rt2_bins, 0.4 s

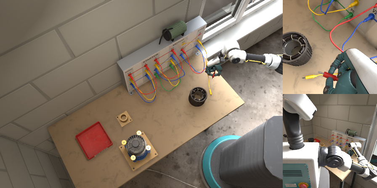R 417 -388 112, -29 47 -83, 89 -18 -41, 0, tips 17 35 106, 19 56 108, 7 44 63, -11 43 56, -22 42 51. Base. Camera 642 347 1418, 13 -37 -92, -97 -23 -5

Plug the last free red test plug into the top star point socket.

0 139 113 151 124 137 45 255 128 126 129 127 130 129 128 129 127 128 128 128 128 128 128 128 128 128
